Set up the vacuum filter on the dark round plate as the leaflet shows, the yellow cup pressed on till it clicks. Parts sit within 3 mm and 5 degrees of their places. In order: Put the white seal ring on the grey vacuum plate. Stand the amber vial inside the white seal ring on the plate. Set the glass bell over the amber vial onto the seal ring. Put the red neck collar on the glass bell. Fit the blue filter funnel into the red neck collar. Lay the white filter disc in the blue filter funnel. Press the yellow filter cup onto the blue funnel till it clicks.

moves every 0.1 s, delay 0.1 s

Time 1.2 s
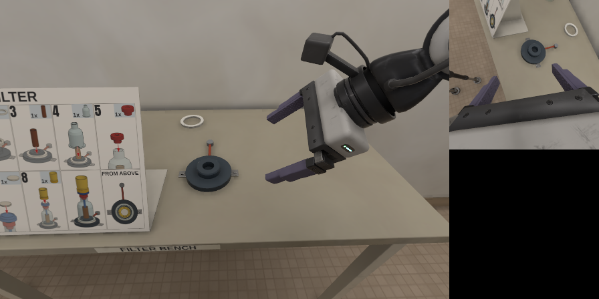C538 R519552315443575533513468594110e587568237

hold
R500499500
R500495500e500495500
R500490500e500490500
R500485500e500485500
R500482500e500482500
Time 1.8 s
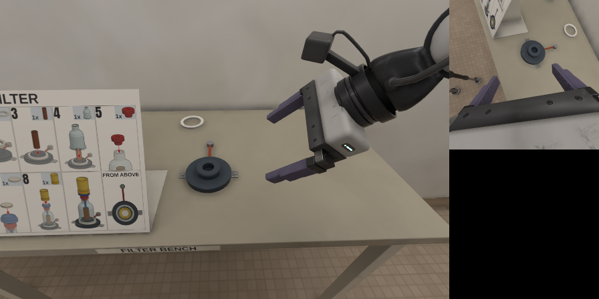C538 R519551315443575533513468594110e587568237

R500477500e500478501
R500473500e500474501
R500472500e500473501
R500474500e500474500
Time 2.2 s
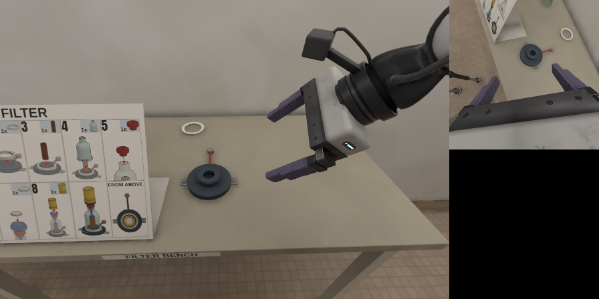C538 R519550315443575533513468594110e586568238

R500475500e500475500
R500476500e500476500
R500476500e500476500
R500476500e500476500
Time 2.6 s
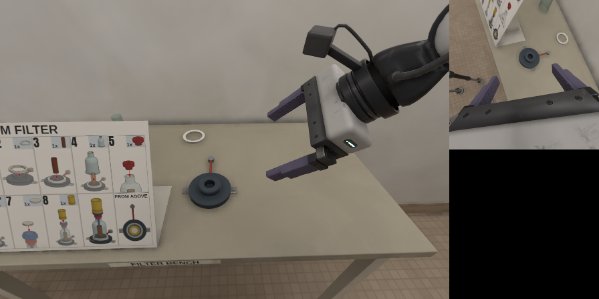C538 R519550315443575533513468594110e586567238

R500476500e500476500
R500478500e500477500
R500477500e500477500
R500476500e500477500
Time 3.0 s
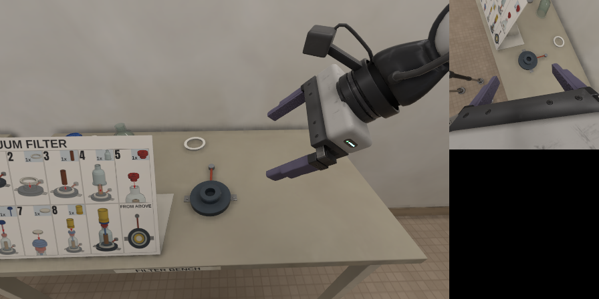C538 R519550315443575533512468594110e586567238

R500477500e500478500
R500479500e500479500
R500479500e500479500
R500479500e500479500
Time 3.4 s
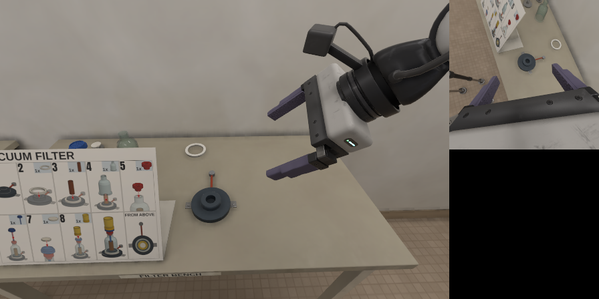C538 R519550315443575533513468594110e586567238

R499479500e500479500
R500480500e500480500
R500480500e500480500
R500480500e500480499
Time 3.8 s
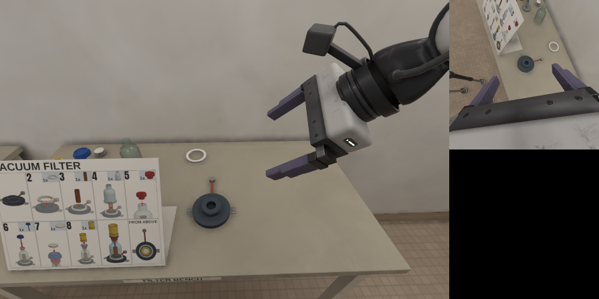C538 R519550315443575533512468594110e586567238

R500481500e500481499
R500482500e500482500
R500483500e500483500
R500483500e500483500
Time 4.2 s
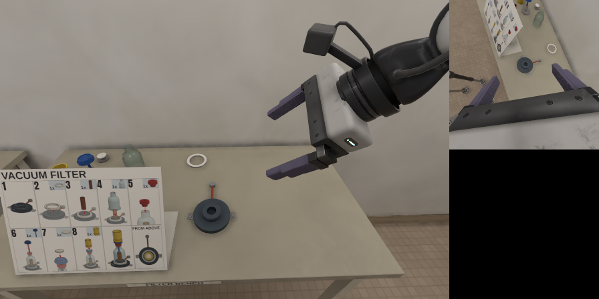C538 R519550315443575533513468594110e586567238

R500483500e500483500
R500484500e500483500
R500487500e501485499
R500491500e501490498
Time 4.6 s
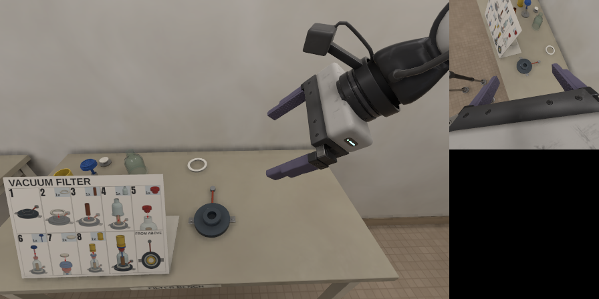C538 R519550315443575533512468594110e586567238

hold
hold
hold
B501502499
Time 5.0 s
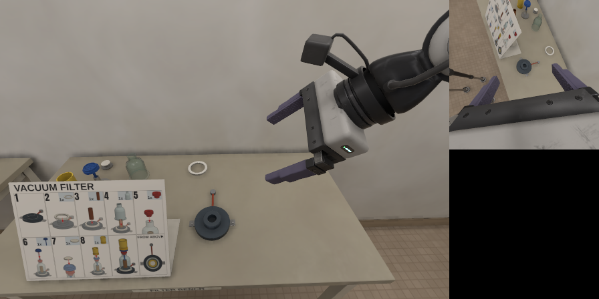C538 R519552315443575533513468594110e587569237

B502506498
B505512496
B507519494
B510525492
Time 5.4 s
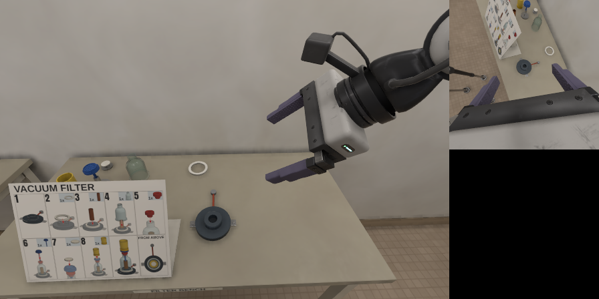C538 R519552315443575533513468594110e586568237

B512530491
B514535489
B515539488
B516542487
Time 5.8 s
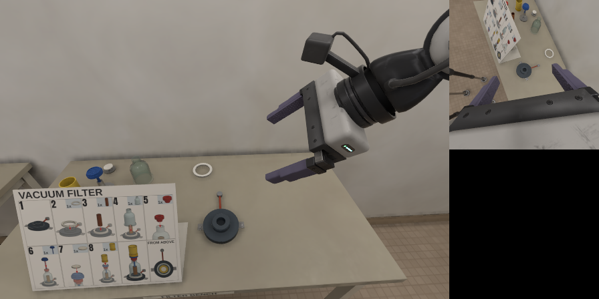C538 R519552315443575533513468594110e586568237

B517543486
B518545485
B519545485
B518545486
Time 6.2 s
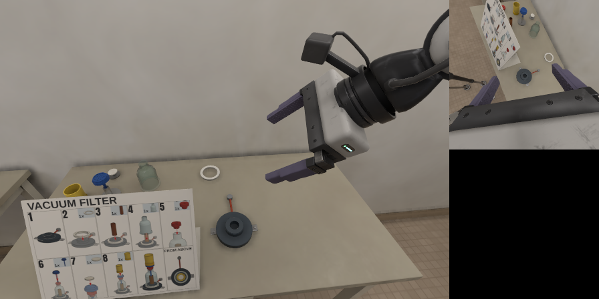C538 R519552315443575533513468594110e587568237

B517543486
B516540487
B515536488
B513532490
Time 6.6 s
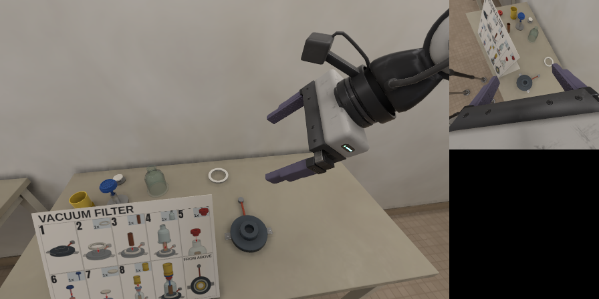C538 R519552315443575533513468594110e587568238

B511528491
B508523493
B506516495
B504510497
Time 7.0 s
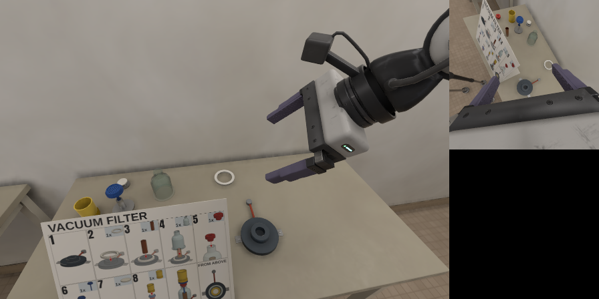C538 R519552315443575533513468594110e587568237

hold
hold
hold
hold
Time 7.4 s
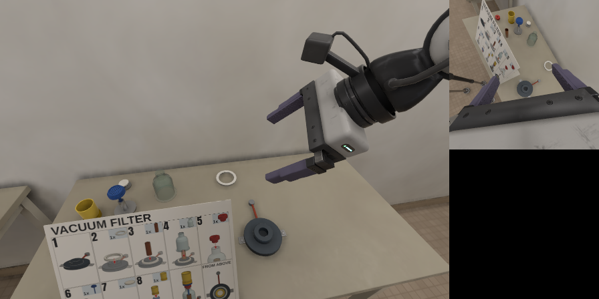C538 R519552315443575533513468594110e587568237

hold
R500507507
R500516515
R499528526499501501500
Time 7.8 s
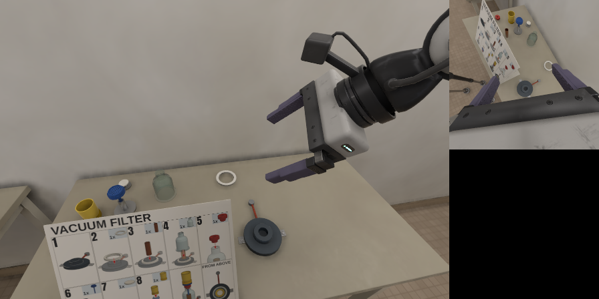C538 R519552316443575533513468594110e587569238

R499535533498501502500
R498540538497502503500
R499542540497503504500e501519520
R498543540496503505500
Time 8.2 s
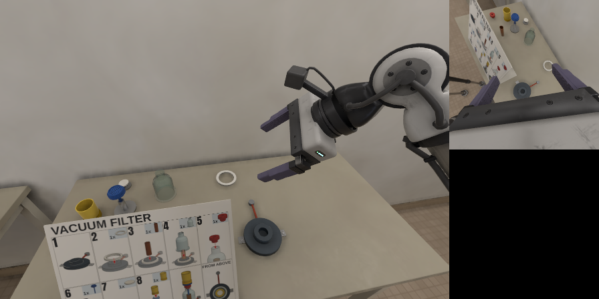C538 R518565328441574532514471595110e588575245

R498543539495503505500
R497544539495504505500
R497544539495504505500
R497544539495504506500e496518523
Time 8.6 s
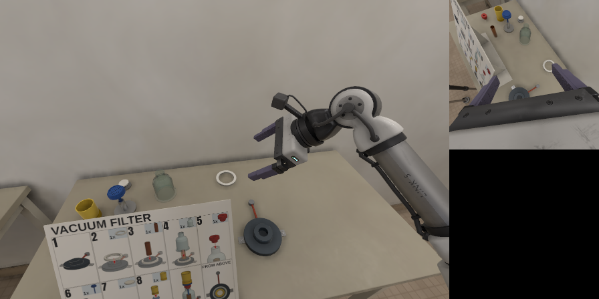C538 R517582344438572530520478595110e587583254

R497543538494504506500
R497544538494504506500
R496544538495504506500
R495544538495504506500
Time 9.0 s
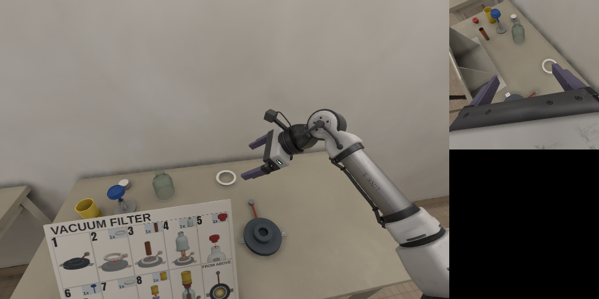C538 R516599359433569527526488596110e585591264

R495544538496505505500
R495544538496505505500
R495544538497505505500
R495544538498504505500
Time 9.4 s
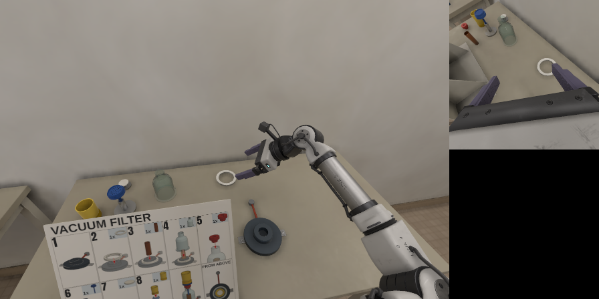C538 R514617374429565527533496594110e581600274

R494544538499504504500
R493545537500505504500
R492544535501505503500
R492541530501504502500
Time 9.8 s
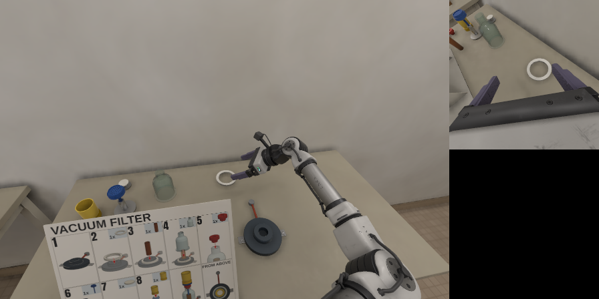C538 R512635390426561529538501593110e574609284

R490535523501502501500
R491526514
R493516507501501500500
R496507503
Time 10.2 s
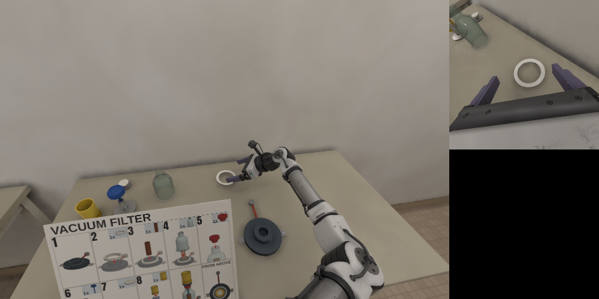C538 R508649399426559532541501591110e567616291

hold
R500500500
hold
hold
hold
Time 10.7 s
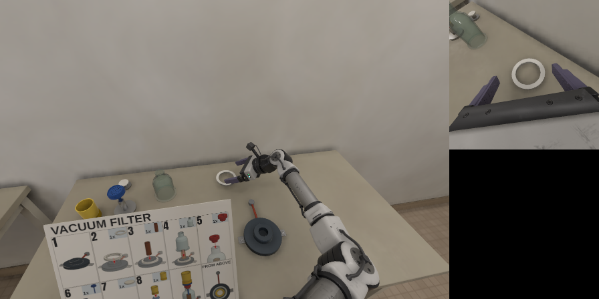C538 R507651400426559533541500591110e566617291

hold
Re506484502
R500499501e511468505
Re513458506
R500500500e510460506
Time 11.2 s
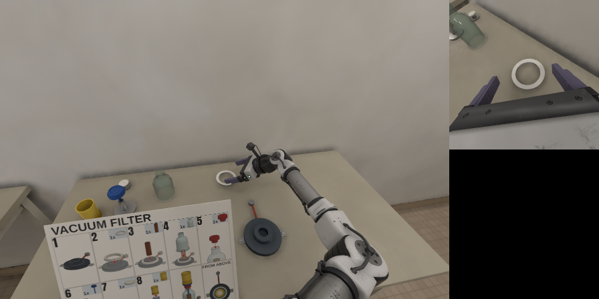C538 R507651400426559533541501591110e568612292

Re506461509
Re503462509
Re500463511
Re498464510
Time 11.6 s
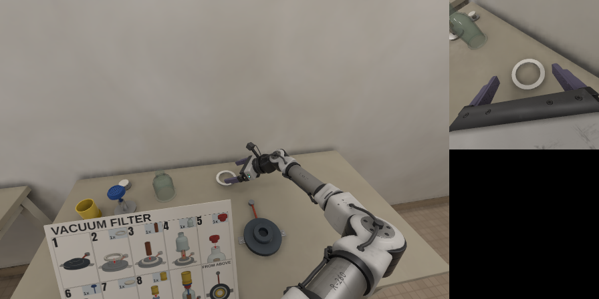C538 R507651400426559533542501591110e571596295

Re495466512
Re494468511
hold
hold
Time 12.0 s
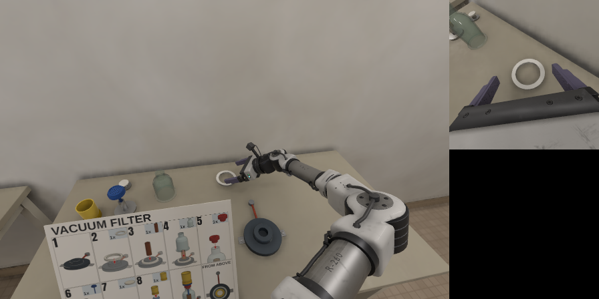C538 R507652400427559533542501591110e570582300

R500500499500499500500e486468515
Re480457520
R501497502e483466515
Re494490505
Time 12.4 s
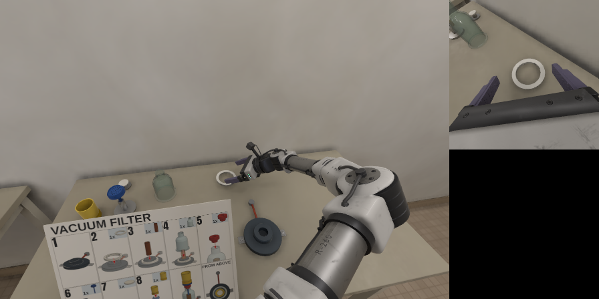C538 R507651400426559533541500591110e565571304

hold
hold
hold
R495508503
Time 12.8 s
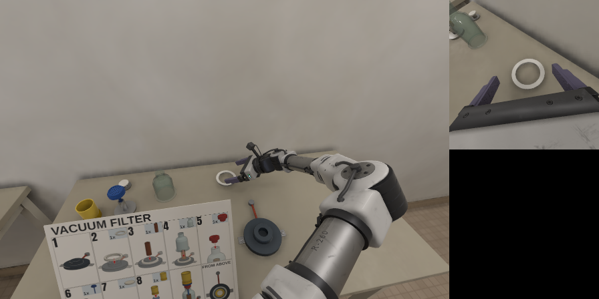C538 R507651400426559533541500591110e564569306

R490516506
R485524509
R485526509501501500500
R487522507
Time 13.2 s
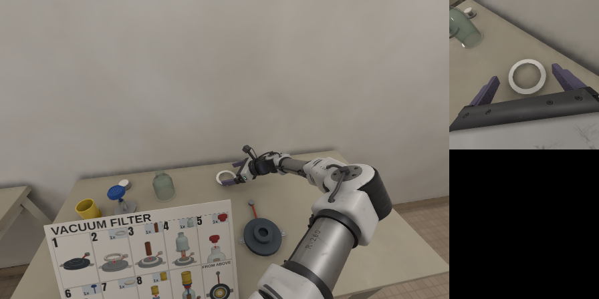C538 R503658403426559533541501591110e562573308

R492515504
R496507502
hold
hold
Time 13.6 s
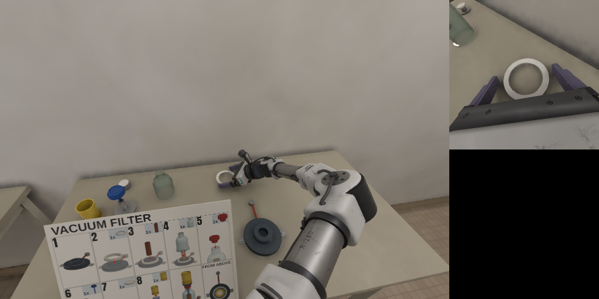C538 R500663404426559534542500591110e560579311

hold
hold
R500500500500500500477
hold
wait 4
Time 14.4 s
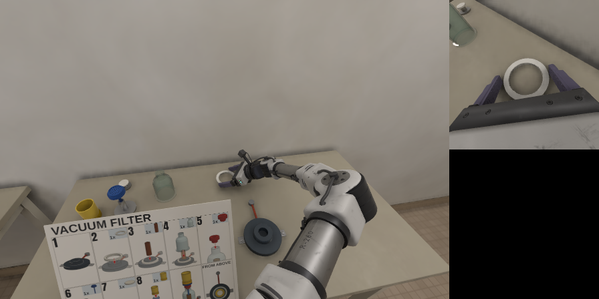C538 R500663404427559534542500591091e560579311

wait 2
R501492498
R504483494e505483494
R510478483e512475486
R517479469500499500500
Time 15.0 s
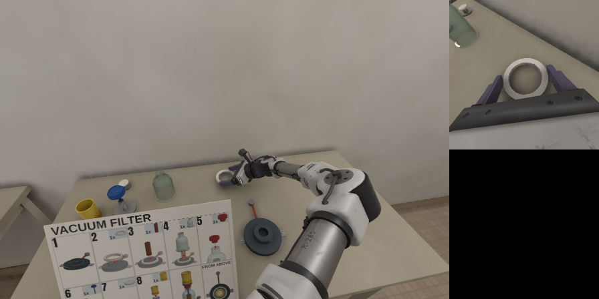C538 R501660403427559534542500591090e560577310

R523482458
R525484452
R525487449e525477457
R525489448
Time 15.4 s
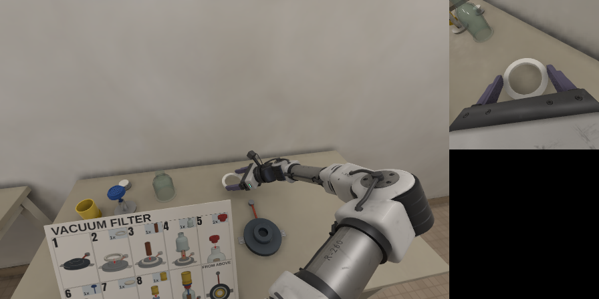C538 R509653388427559534542500591090e570567297

R525491447
R525491447500501501500
R524493447500502501500e519491445
R523495447499503500500e515491445
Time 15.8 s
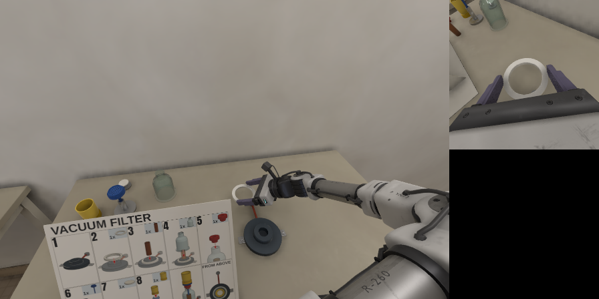C538 R519649367427559534542500591090e579559278

R522497447499504500500
R521500448500505500500e509497442
R517504454500505500500e507504446
R513509463500504501500e504505459
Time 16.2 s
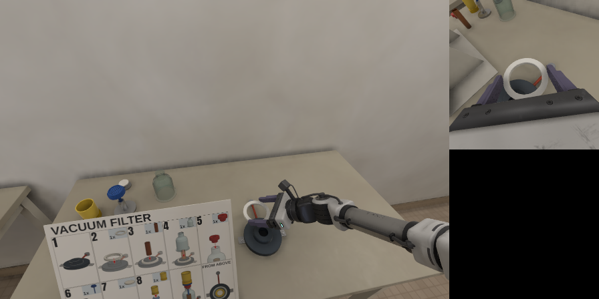C538 R528648346429559538547500588090e584556255

R508512477e502506479
R504513489500501500500e502508492
R500509497
hold
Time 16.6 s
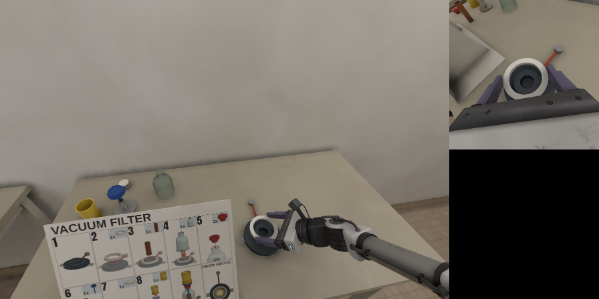C538 R531652336430559541551500586090e585559244

R500501500499500500500
hold
hold
R500501501
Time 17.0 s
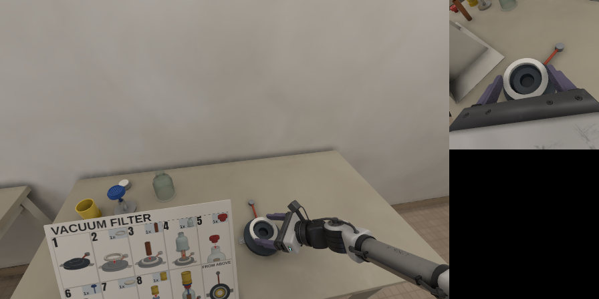C538 R531653335431559541551500586090e585560244

R500503501
R500505501
R501505501
R501505501
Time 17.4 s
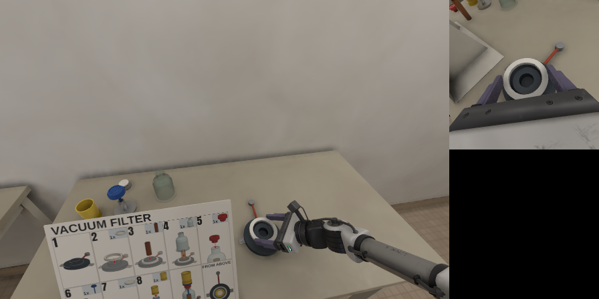C538 R531654336430559541551500586090e585560245

R500505500
R499506500
R500506500
R500505500
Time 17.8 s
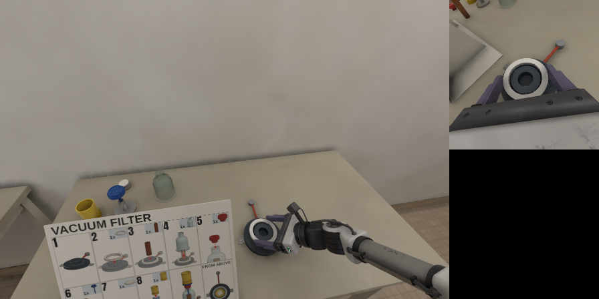C538 R531656336430559541551500586090e586562245

R500505500
R500505500
R500506500
R500505500
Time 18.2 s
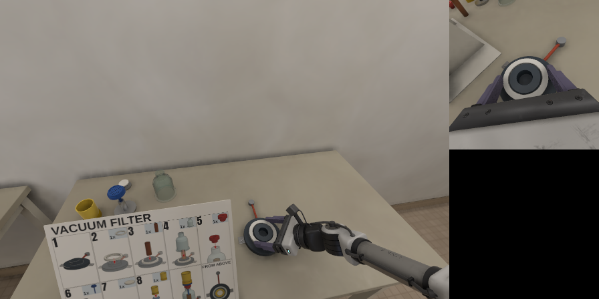C538 R531658336430559541551500586090e586564246

R500504500
R500503500
R500500500
hold
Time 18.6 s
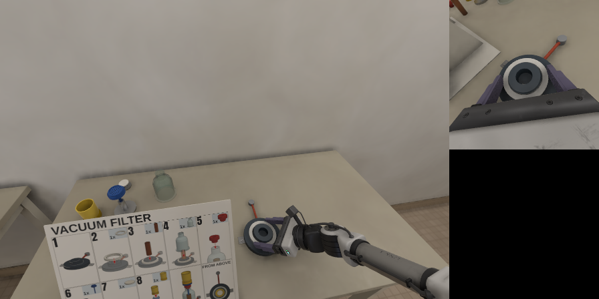C538 R531660336430559541551500586090e586565246

hold
hold
hold
hold
R500500500500500500520
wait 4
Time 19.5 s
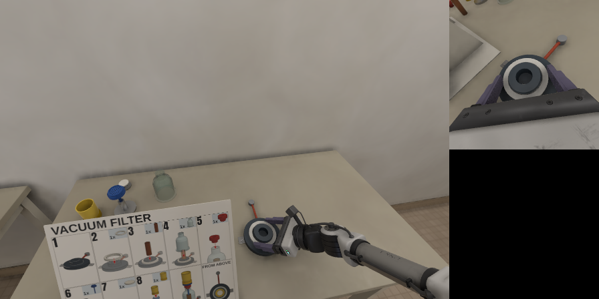C538 R531660336430559541551500586098e586565246

hold
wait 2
R494494504
R485488508500498500500
R471481513500494500500
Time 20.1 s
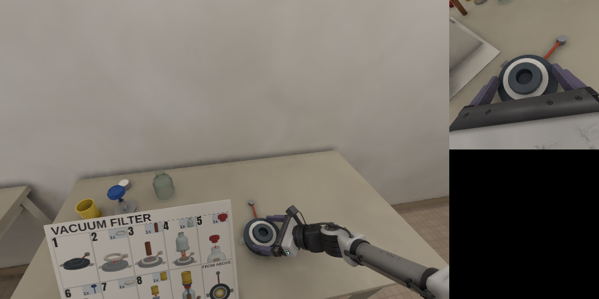C538 R531659336431559541551500586110e586565246

R461477517500490500500
R454476518500486500500
R450477517500483500500e489486546
R447480515500482500500e486488549
